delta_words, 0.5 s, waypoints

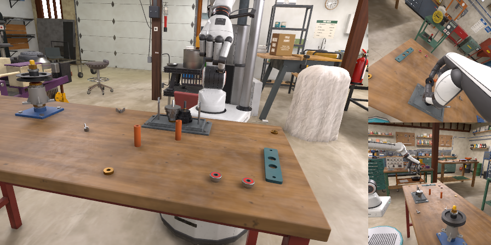R 132 123 835, -1 100 0, -18 -1 -98, 12, tips 25 43 154, 25 89 156, 9 64 89, -15 61 80, -31 59 72. Base. Camera 334, 2 35 94, 100 -5 0

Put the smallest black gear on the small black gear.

R left 112 down 84 away 12 ccw 16 close 12t501509497i502491496m500500500r500501500l501499501 B500500500
